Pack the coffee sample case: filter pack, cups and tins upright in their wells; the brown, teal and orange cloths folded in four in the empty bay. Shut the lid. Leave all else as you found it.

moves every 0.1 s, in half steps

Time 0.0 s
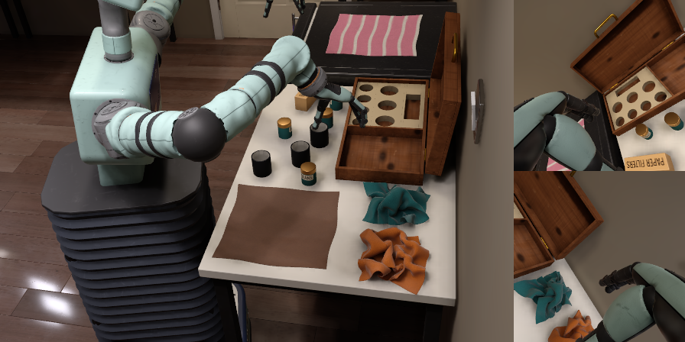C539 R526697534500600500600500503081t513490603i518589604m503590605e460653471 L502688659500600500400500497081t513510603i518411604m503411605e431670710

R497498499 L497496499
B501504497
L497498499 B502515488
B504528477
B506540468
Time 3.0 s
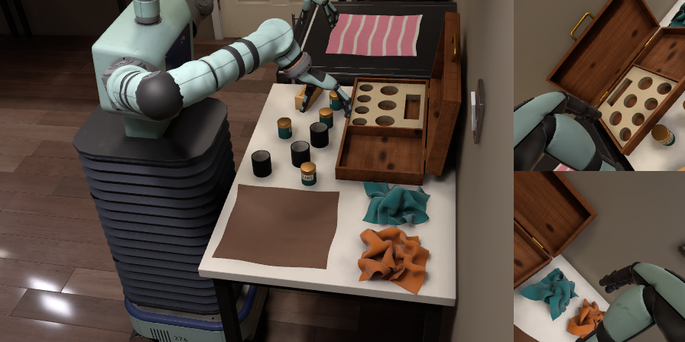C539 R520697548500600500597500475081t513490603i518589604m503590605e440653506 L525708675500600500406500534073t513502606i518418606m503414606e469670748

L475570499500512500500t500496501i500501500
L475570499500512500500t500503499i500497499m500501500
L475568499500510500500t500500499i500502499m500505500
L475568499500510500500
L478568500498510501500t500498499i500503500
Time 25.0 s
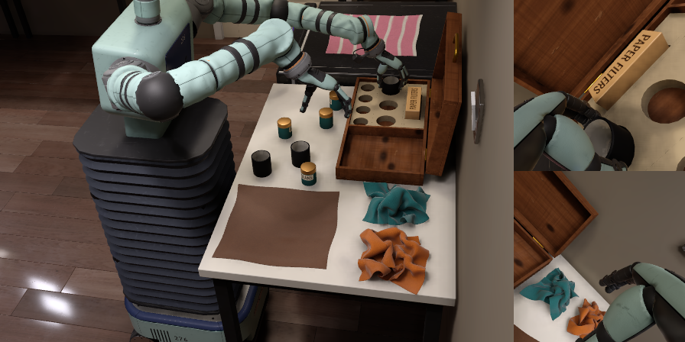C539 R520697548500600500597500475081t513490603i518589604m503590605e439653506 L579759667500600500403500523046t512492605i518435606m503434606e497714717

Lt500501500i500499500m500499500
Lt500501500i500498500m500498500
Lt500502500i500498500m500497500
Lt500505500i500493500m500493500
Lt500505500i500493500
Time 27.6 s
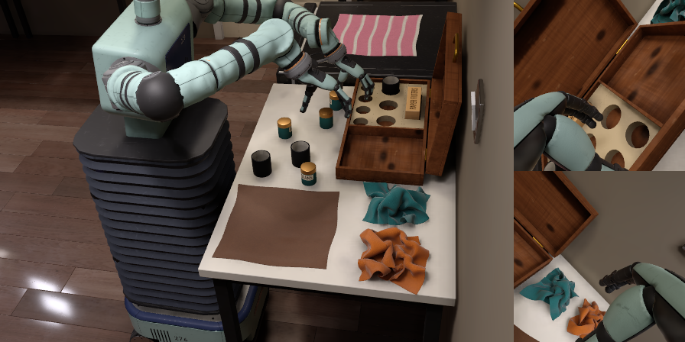C539 R520698548500600500597500475081t513490603i518589604m503590605e440653506 L545744634501600500408501538064t512499605i518423606m503422606e500713714

L436498441499510503500t500501500i500498500
L439500442500508500500i500499500
L440500443500508500500t500502500i500499500m500499500
L437498442498508501500t500501500
L437498442500508500500t500501500i500499500
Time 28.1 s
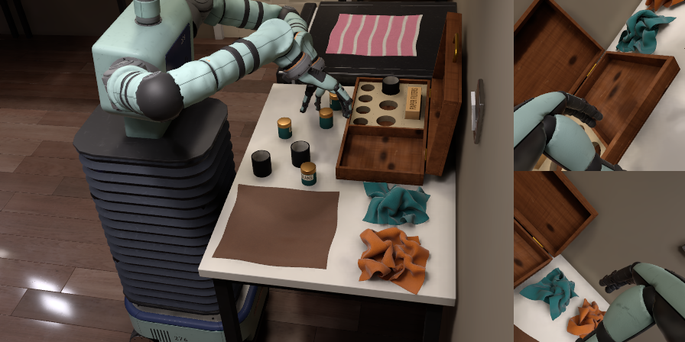C539 R520698548500600500597500475081t513490603i518589604m503590605e440653506 L528745617501600500411501546067t512501605i518421606m503421606e503716703

L439498442500508500500
L439498442500510500500t500501500i500498500m500499500
L439498442500510500500
L440500443499508503500t500501500m500498500
L445508450499508503500
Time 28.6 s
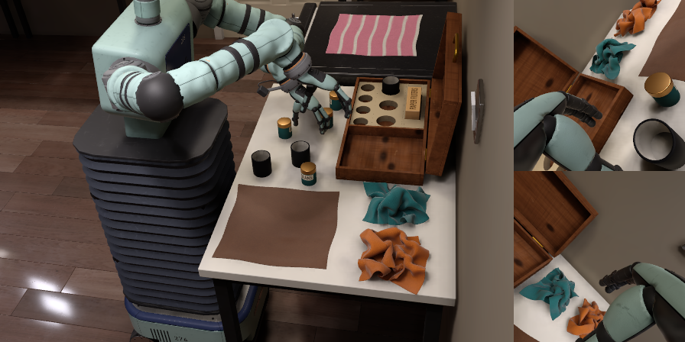C539 R520698548500600500597500475081t513490603i518589604m503590605e440653506 L511746601500600500415500553070t512502605i518419606m503420606e505718687

L454518458500508500500
L468530473
L483542489
L492546497
L496542502
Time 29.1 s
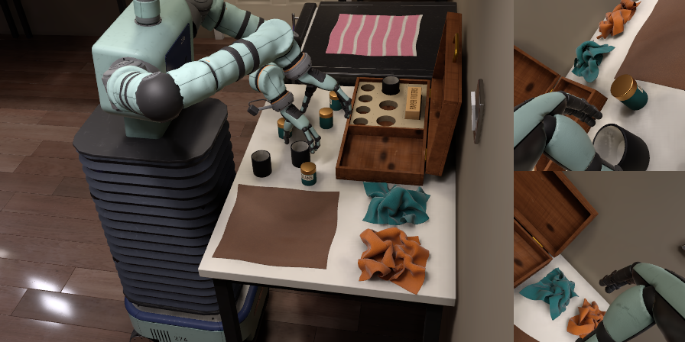C539 R520698548500600500597500475081t513490603i518589604m503590605e440653506 L506757595500600500416500555070t512502605i518419606m503419606e502725680

L499532503
L499520503
L499510503
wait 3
Lt500496500i500504500m500504500
hold
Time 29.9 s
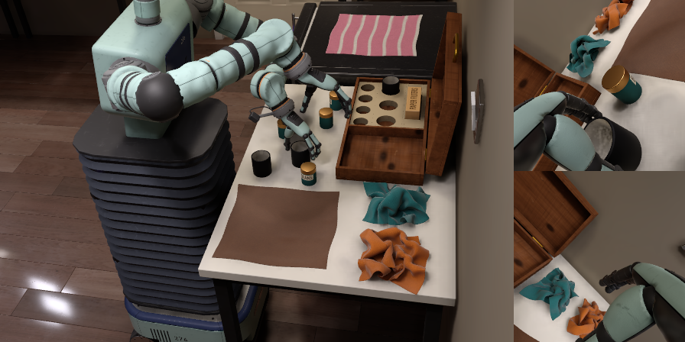C539 R520698548500600500597500475081t513490603i518589604m503590605e440653506 L506761596500600500417500555069t512501605i518420606m503420606e500727682

Li500504500m500504500
Lt500496500i500504500m500504500
Li500504500m500504500
Lt500497500i500504500m500505500
Lt500497500i500504500m500505500
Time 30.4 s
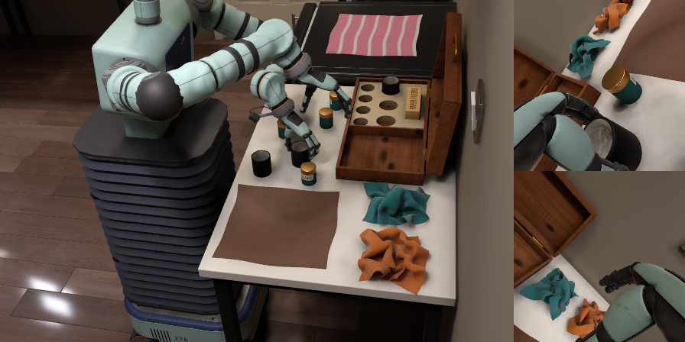C539 R520698548500600500597500475081t513490603i518589604m503590605e440653506 L506761596500600500417500555057t512496605i518427606m503426606e500727682

Lt500497500i500504500m500505500
Lt500496500i500504500m500505500
Li500504500m500505500
Lt500496500i500504500m500506500
Lt500501500i500505500m500501500
Li500505500
Lt500494500i500503500m500503499
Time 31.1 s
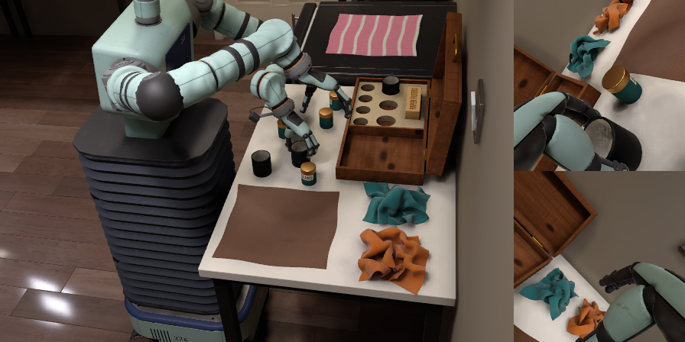C539 R520698548500600500597500475081t513490603i518589604m503590605e440653506 L506761596500600500417500555048t512494605i518434606m503433606e500727682

Lt501486499i500505499m500505498
Lt501481498i499508498m500507498
Li499509498
Lt501482498i499511499m501508499
Li500510499
hold
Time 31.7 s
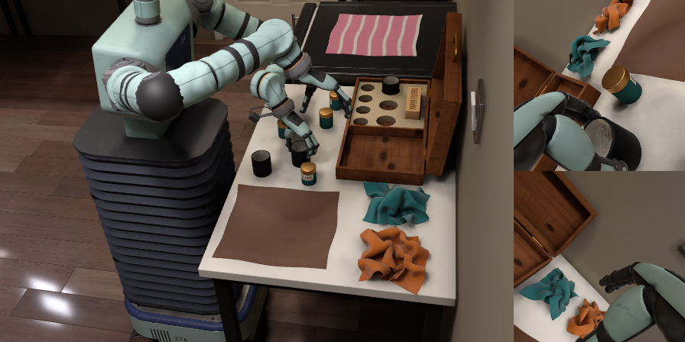C539 R520698548500600500597500475081t513490603i518589604m503590605e440653506 L506761596500600500417500555044t513492605i518435606m503434606e500727682

hold
L496486502
L496472502
L498456501
L501444502
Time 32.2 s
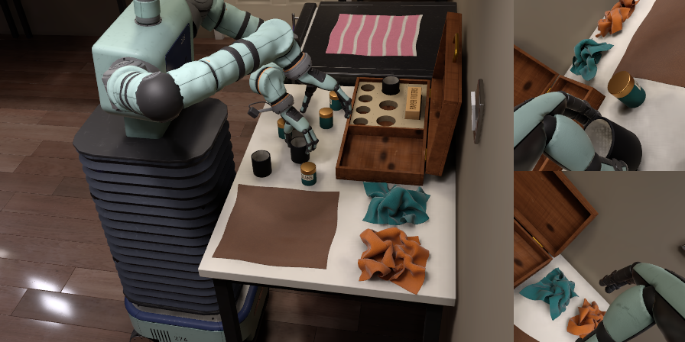C539 R520698548500600500597500475081t513490603i518589604m503590605e440653506 L506756596500600500416500555044t513492605i518435606m504434606e501725681

L505438506
L514442515
L533458530500496500500
L551476543500490500500
L561488549500488500500
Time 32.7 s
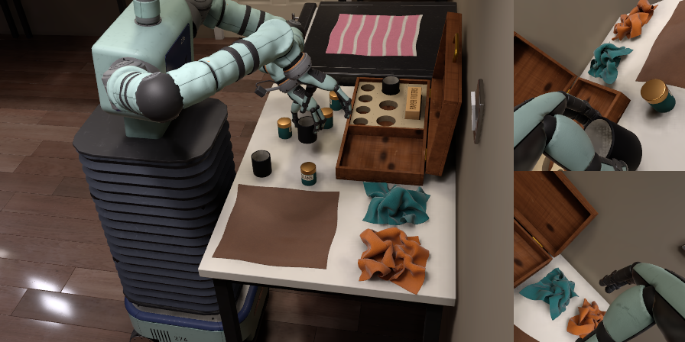C539 R520698548500600500597500475081t513490603i518589604m503590605e439653506 L513744601500600500415500552044t513492605i518435606m504434606e505718685

L565494552500490500500
L565496552500490500500
L565496552499490498500
L565496552501490497500
L565496552502490499500
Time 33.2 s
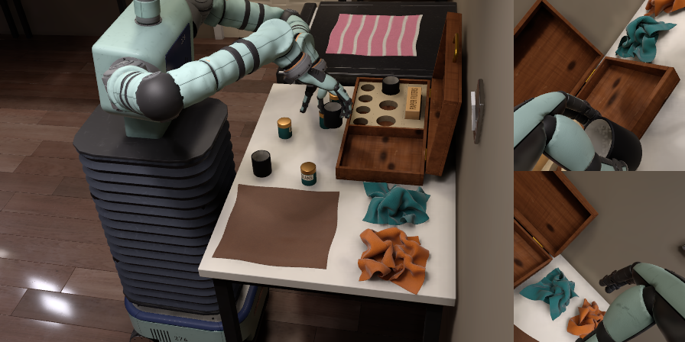C539 R520698548500600500597500475081t513490603i518589604m503590605e439653506 L532743615500600500410500543044t513492605i518435606m504434606e504716699

L565498552500490500500
L565496552499490498500
L565496552499490498500
L565498552500490500500
L564496550500490500500
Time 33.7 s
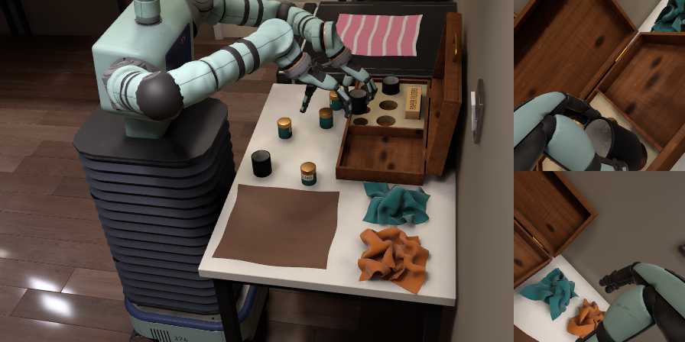C539 R520698548500600500597500475081t513490603i518589604m503590605e439653506 L551744630499600500406500535044t513492605i518435606m504434606e503713707

L564496550501490497500
L565496552501490497500
L564498550500490500500
L557502545499490498500
L547512539499490498500
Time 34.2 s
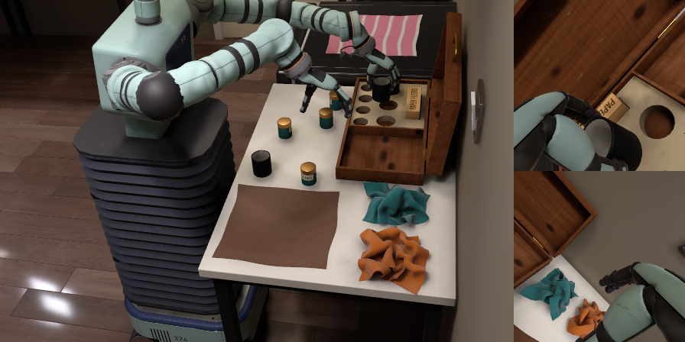C539 R520698548500600500597500475081t513490603i518589604m503590605e439653506 L570744643500600500403500526044t513492605i518435606m504434606e503711709

L529526526
L515534512
L505530504
L498518501
L496508500
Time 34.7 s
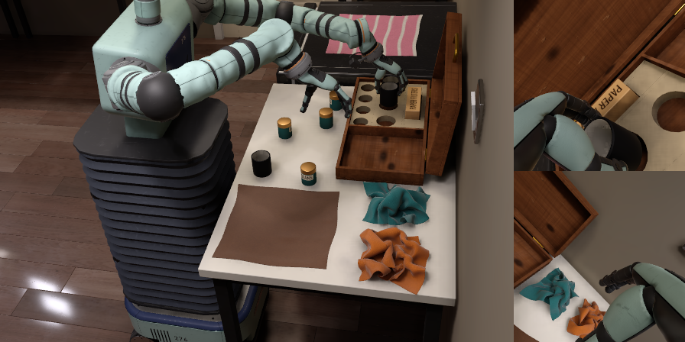C539 R520698548500600500597500475081t513490603i518589604m503590605e439653506 L575752647500600500403500524044t513492605i518435606m504434606e502714708

hold
hold
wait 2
L497498499
L497502499
L498504501
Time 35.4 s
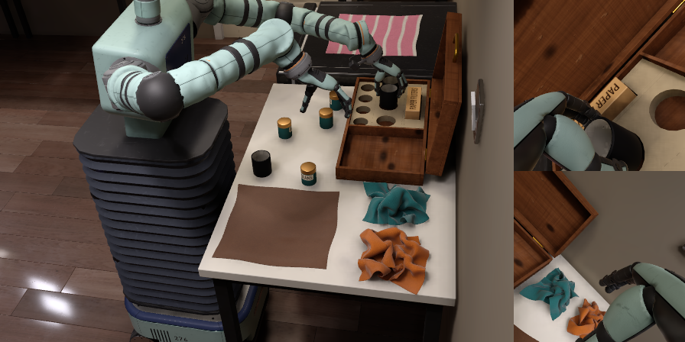C539 R520698548500600500597500475081t513490603i518589604m503590605e439653506 L574754647500600500403500523044t513492605i518435606m504434606e502714708

L498504501
L498506501
L497506499
L497506499
L498506501
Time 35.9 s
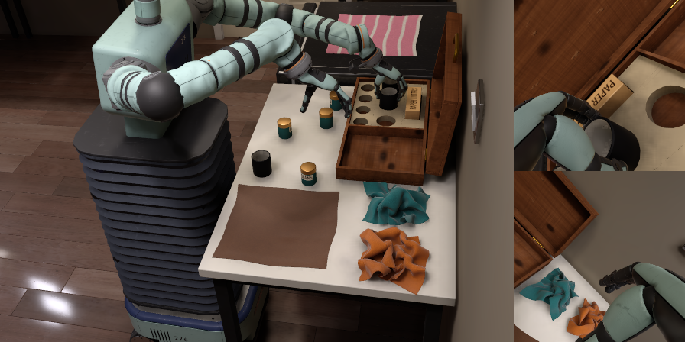C539 R520698548500600500597500475081t513490603i518589604m503590605e439653506 L574756647500600500403500524044t513492605i518435606m504434606e501716708

L498506501
L496508502
L496508502
L498506501
L498502501
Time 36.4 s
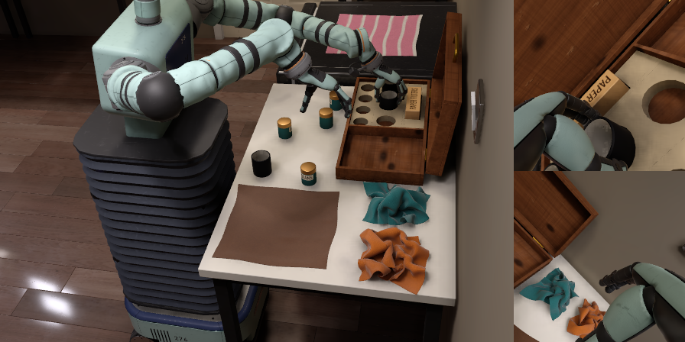C539 R520698548500600500597500475081t513490603i518589604m503590605e439653506 L574759647500600500403500523044t513492605i518435606m504434606e501717707

L498500501
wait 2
L498500501t500491499i500505499m500504499
Lt500501500i500501500m500501500
Li500499500m500499500
Lt500501500i500498500m500498500
Lt500501500i500497500m500497500
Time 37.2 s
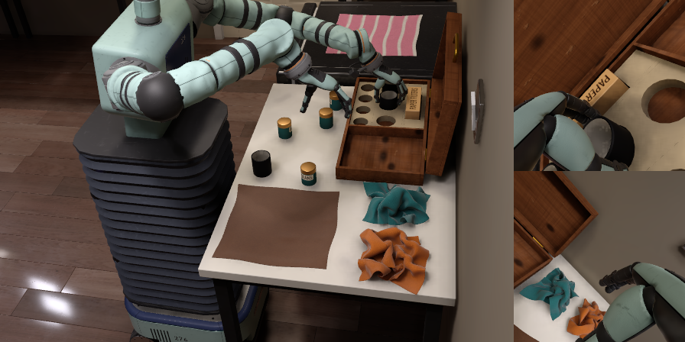C539 R520698548500600500597500475081t513490603i518589604m503590605e440653506 L574760647500600500403500523049t513494605i518433606m503433606e501717707

Lt500502500i500497500m500497500
Lt500505500i500493500m500493500
Lt500503500m500495500
Lt500501500i499496500
Lt500498500
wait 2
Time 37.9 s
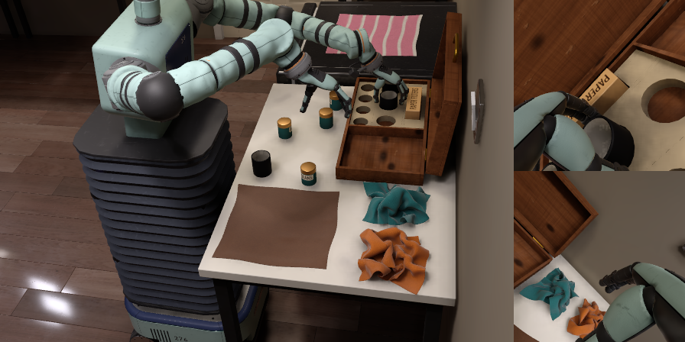C539 R520698548500600500597500475081t513490603i518589604m503590605e439653506 L574760647500600500403500523057t513496605i518426606m503427606e501717707

L497486499
L497476499
L498462501
L496452502
L492448497
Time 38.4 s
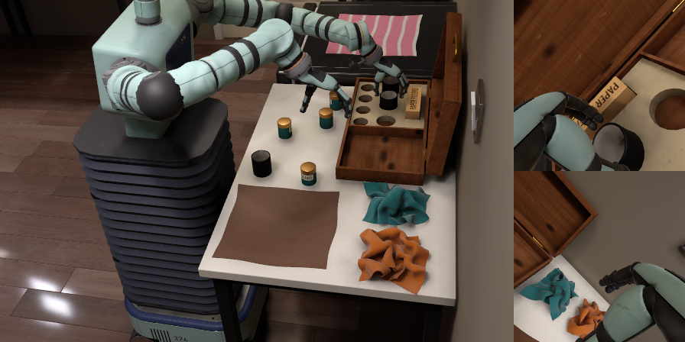C539 R520698548500600500597500475081t513490603i518589604m503590605e439653506 L574752647500600500403500523057t513496605i518426606m503426606e502714708

L485448492
L471460483500506500500
L455472474500512500500t500501500i500499500m500499500
L439486464500516500500e499496507
L429494458500518500500m500498500
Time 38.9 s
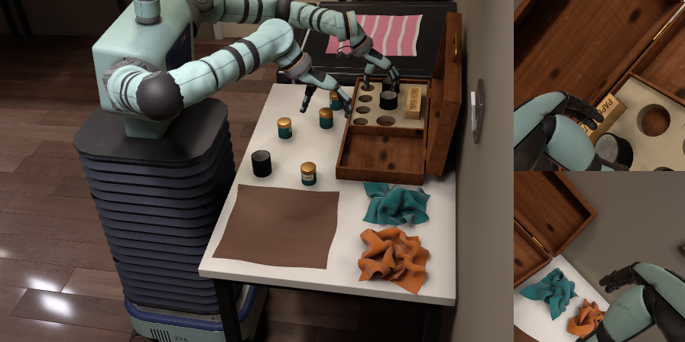C539 R520698548500600500597500475081t513490603i518589604m503590605e439653506 L567744642501600500404501529058t513496605i518426606m503426606e502711711

L425498455501518502500
L424500456501516502500t500501500i500499500
L424500456499516503500
L425500455499518503500t500502500i500498500m500499500
L425500455500518500500
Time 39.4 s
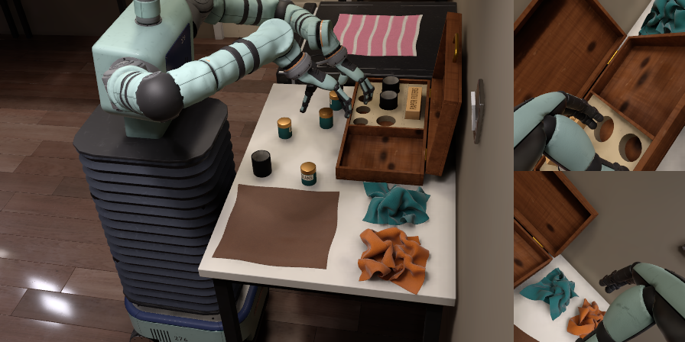C539 R520697548500600500597500475081t513490603i518589604m503590605e439653506 L544744629500600500411500546060t513497605i518424606m503424606e501713710

L425500455500518500500m500498500
L425500455499518503500
L425500455499518503500t500501500i500499500
L425498455500518500500
L424498456500518500500t500502500i500499500m500499500
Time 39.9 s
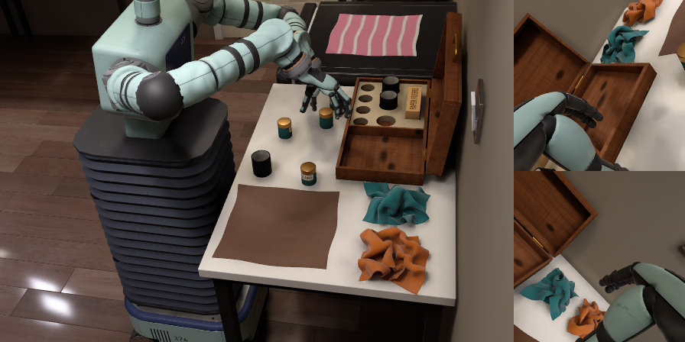C539 R520698548500600500597500475081t513490603i518589604m503590605e440653506 L524745616501600500420501561064t513499605i518423606m503423606e502716703

L426498457501518502500
L426498457501518502500i500498500m500498500
L425500455498518501500
L425500455498516501500t500501500
L426498457500516500500
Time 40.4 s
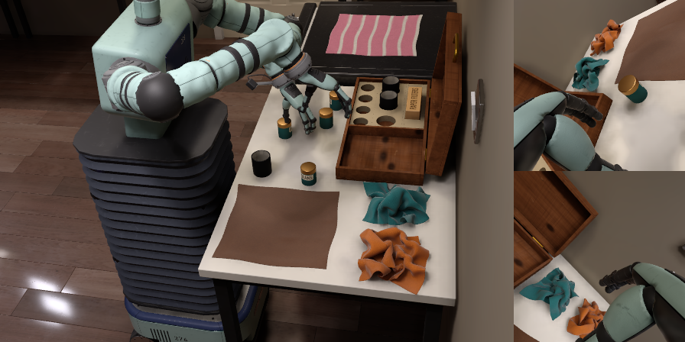C539 R520698548500600500597500475081t513490603i518589604m503590605e440653506 L503745603500600500432500573067t513500605i518421606m503421606e504719691

L424498458500518500500t500501500i500499500m500499500
L424498458501518502500t500501500
L427500459501518502500t500501500
L438506462498516501500
L449516470498514501500
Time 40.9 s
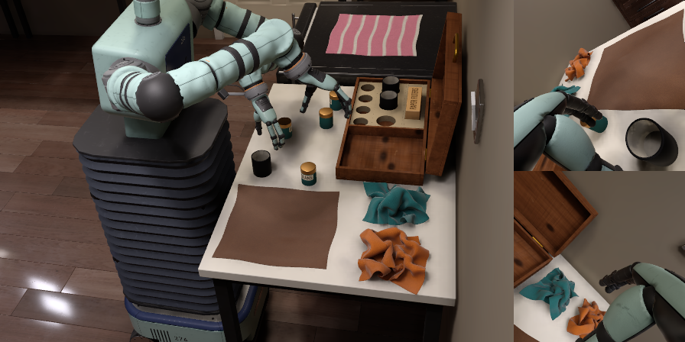C539 R520698548500600500597500475081t513490603i518589604m503590605e440653506 L484746592500600500444500583070t513502605i518420606m503420606e503722675

L464530482
L480540492
L493546499
L496546502
L497534504
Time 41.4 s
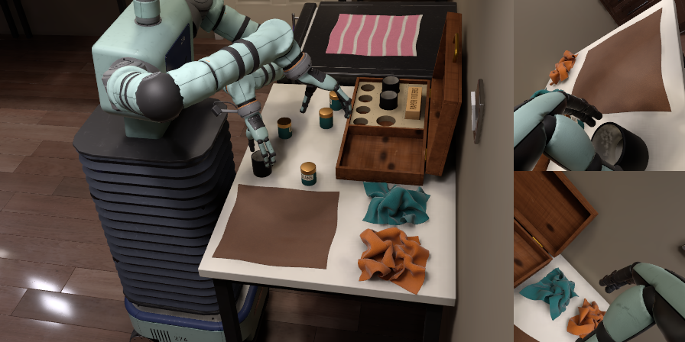C539 R520698548500600500597500475081t513490603i518589604m503590605e440653506 L479758589500600500447500585070t513502605i518420606m503420606e498729674

L499520503
L499508503
hold
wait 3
Lt500495500i500503500m500504500
hold
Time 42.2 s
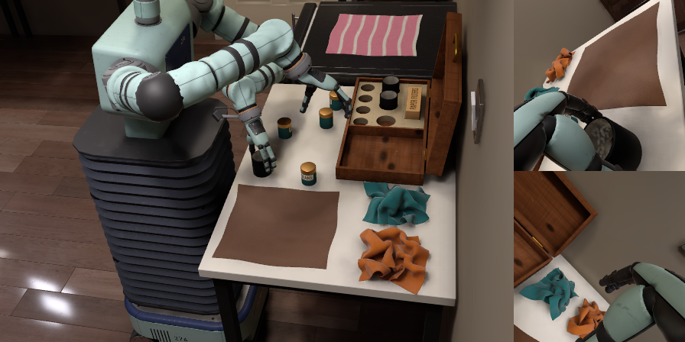C539 R520698548500600500597500475081t513490603i518589604m503590605e440653506 L479761589500600500447500585066t513500605i518421606m503422606e497731675

Li500503500m500504500
Lt500496500i500503500m500504500
Lt500496500i500503500m500505500
Lt500496500i500503500m500505500
Lt500496500i500503500m500505500
Lt500496500i500503500m500505500
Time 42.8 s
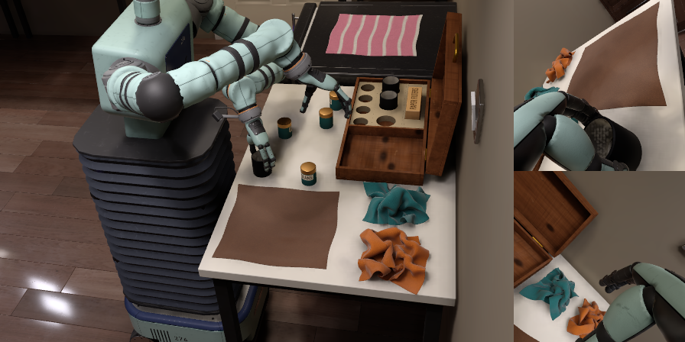C539 R520698548500600500597500475081t513490603i518589604m503590605e440653506 L479761589500600500447500585052t513493605i518427606m503430606e497731675

Lt500496500i500503500m500505500
Lt500496500i500503500m500506500
Lt500501500i500504500m500501500
Li500504500m500500499
Li500504500
Li500505500
Li500502500
Lt500493500i500503500m500502500
Lt501486499i500506499m500504499
Lt501482498i500510498m500506499
hold
